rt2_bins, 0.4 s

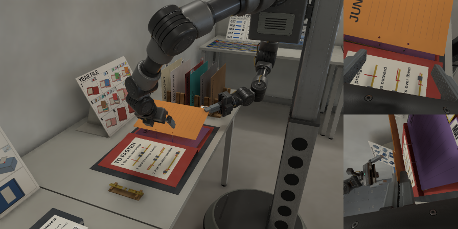R 295 73 106, 67 72 -19, 0 -26 -97, 1. L 415 339 145, -1 -71 -71, -100 1 0, 110. Base. Camera -40 1306 690, 35 -83 -43, -92 -39 1

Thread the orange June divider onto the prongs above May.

0 128 127 115 128 129 126 254 128 128 128 128 128 128 0 128 128 128
